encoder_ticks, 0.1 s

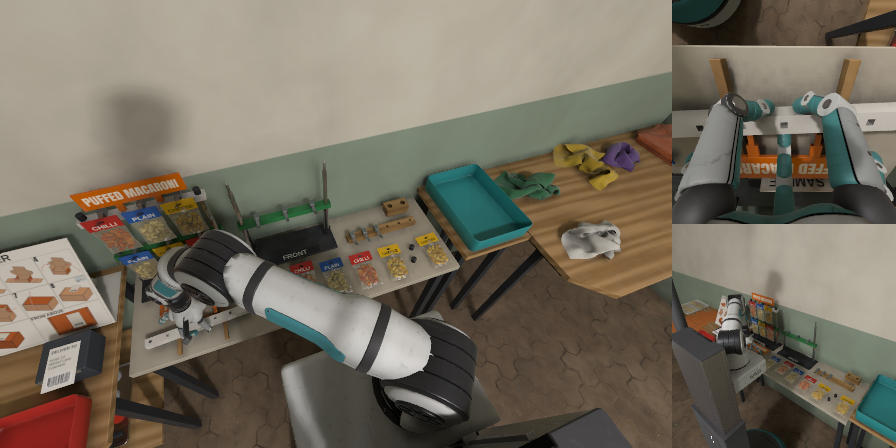R joints -48 76 67 0 37 12, 485 467 34, 0 0 -100, 81 59 0, 90, tips 0 -32 147, 31 -12 147, 69 95 130, -6 9 147, -111 -36 130. Torso joints 788. Base. Camera 13 165 1007, 57 -20 -79, -33 -94 0
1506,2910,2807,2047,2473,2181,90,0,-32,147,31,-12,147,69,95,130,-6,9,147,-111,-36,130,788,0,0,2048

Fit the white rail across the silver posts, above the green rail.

1506,2910,2807,2046,2472,2181,75,0,-24,145,24,-1,143,69,95,129,3,-4,138,-112,-36,129,788,0,0,2048
